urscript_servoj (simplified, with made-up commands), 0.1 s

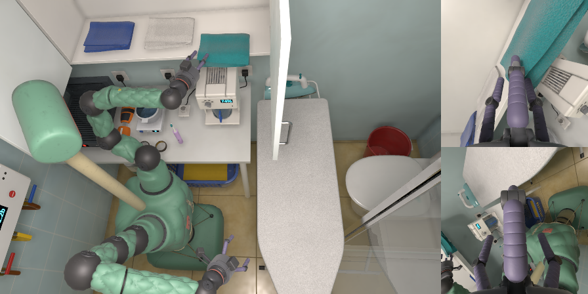R joints 14 2 -10 122 27 56 -31, 443 -212 1128, 30 60 -74, 10 -79 -60, 102. L joints -8 -57 47 99 -99 78 54, 305 496 1363, 34 92 -17, 78 -38 -49, 46. Torso joints 171. Camera 543 -349 2297, -13 43 -89, 99 5 -12
right: servoj([0.2520, 0.0351, -0.1796, 2.1242, 0.4658, 0.9814, -0.5366])
right: rq_move(0)
left: servoj([-0.1416, -0.9962, 0.8172, 1.7337, -1.7260, 1.3597, 0.9460])
left: rq_move(139)
set_torso([0.171])

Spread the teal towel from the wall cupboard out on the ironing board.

sync()
